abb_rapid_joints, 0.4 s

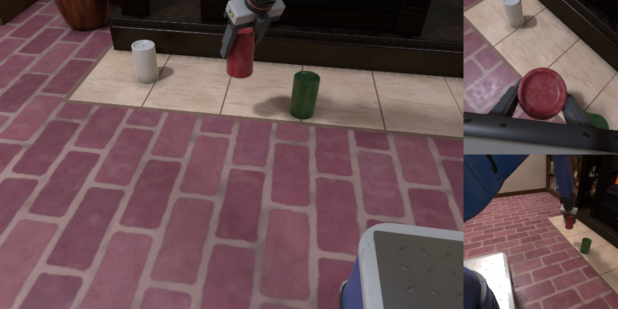R joints -39 59 91 0 1 0, 991 515 214, 37 30 -88, 63 -78 0, 70. Camera 42 390 693, 74 11 -66, 15 -99 1
MoveAbsJ [-39.1,58.9,90.9,-0.4,1.4,0.5], vmax, fine, tool0;
g_MoveTo 70.0;

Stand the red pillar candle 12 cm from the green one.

MoveAbsJ [-32.7,55.4,97.8,-4.7,-1.4,4.9], vmax, fine, tool0;
g_MoveTo 60.4;
